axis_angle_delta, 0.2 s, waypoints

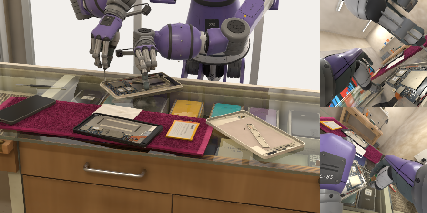R 601 -247 64, 12 -9 -99, 97 -19 13, 13, tips 15 33 125, 24 61 125, 6 61 125, -10 40 66. L 650 -117 45, 71 28 -64, -64 -11 -76, 45, tips 12 -7 123, 15 -90 124, 6 -44 74, -10 -40 66. Camera 1964 187 538, -90 -18 -39, -20 98 2

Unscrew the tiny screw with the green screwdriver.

right position: 0.1 0.0 -0.1; rotation: -0.01 0.00 -1.00 34.7; gripper: 0.4; thumb: 0.0 0.6 -0.1; index: 0.0 -0.4 0.0; middle: 0.1 -0.4 0.0; ring: 0.0 0.0 -0.1
left position: 0.1 0.0 0.0; rotation: -0.46 -0.81 -0.38 0.1; gripper: 4.7; thumb: 0.1 0.2 0.0; middle: 0.0 0.0 0.0; ring: 0.0 0.0 0.0
